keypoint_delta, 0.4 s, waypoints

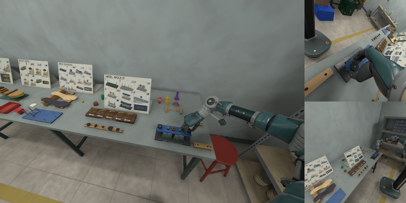R 232 563 363, 1 100 0, -98 1 -22, 30, tips 15 23 124, 24 68 125, 6 69 125, -10 43 56, -22 42 51. Base. Camera 667, 0 66 75, 100 0 0

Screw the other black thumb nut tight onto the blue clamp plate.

R498500502476500538524500462t500500500i500504500m500502500r500499502l500499501 B500500500
